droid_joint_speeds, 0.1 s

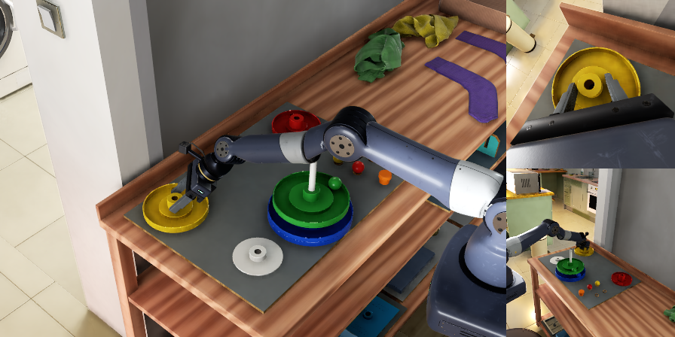R joints 1 87 26 36 34 126, 853 54 44, 59 31 -74, 47 -88 1, 54. Torso joints 524. Base. Camera 63 1135 1280, 35 -67 -65, -89 -46 0

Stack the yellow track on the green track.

[0.00, 0.00, -0.02, -0.03, 0.02, 0.03, 0.67, 0.000, 0.000, 0.000, 0.00]
